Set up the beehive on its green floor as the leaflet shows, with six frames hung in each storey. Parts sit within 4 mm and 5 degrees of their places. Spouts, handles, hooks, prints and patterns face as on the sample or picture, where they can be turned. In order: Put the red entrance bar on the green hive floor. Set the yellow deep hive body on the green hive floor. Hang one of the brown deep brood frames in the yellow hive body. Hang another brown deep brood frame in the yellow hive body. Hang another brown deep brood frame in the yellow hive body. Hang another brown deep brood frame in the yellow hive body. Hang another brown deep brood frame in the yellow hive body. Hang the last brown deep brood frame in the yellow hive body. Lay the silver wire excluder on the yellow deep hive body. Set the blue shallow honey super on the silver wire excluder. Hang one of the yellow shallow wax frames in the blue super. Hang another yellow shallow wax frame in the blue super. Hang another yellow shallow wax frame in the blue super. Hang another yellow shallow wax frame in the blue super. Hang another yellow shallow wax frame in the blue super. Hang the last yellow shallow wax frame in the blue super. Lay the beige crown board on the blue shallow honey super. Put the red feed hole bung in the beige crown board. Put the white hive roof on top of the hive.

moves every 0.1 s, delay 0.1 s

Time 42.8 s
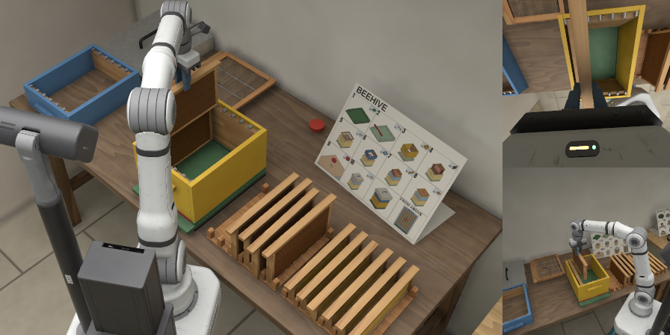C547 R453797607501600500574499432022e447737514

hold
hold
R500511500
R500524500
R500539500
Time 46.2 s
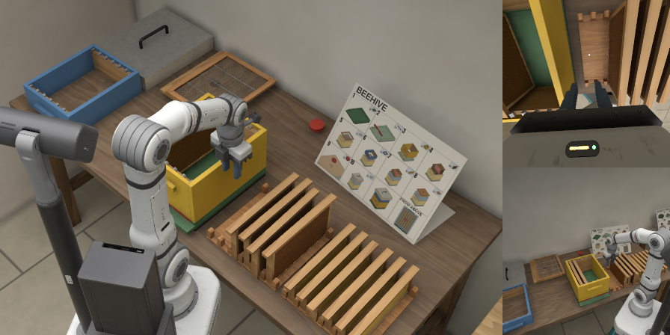C547 R491833553500600501574500432033e444732483

R530512456
R522514469
R513515482
R505511493
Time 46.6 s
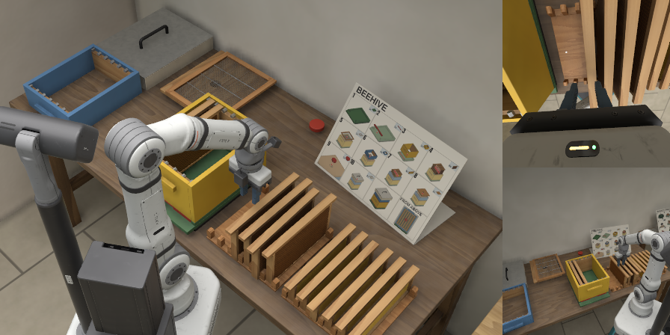C547 R501838537500600500574500432033e443732483

hold
hold
hold
R506505505
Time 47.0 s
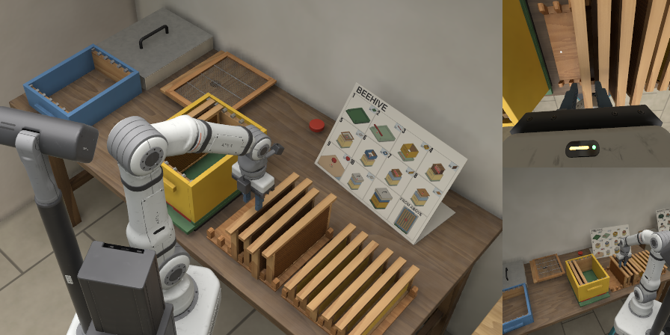C547 R502840536501600500574499432033e444732484

R511510511500499500500
R517515518
R518517520
R514518515
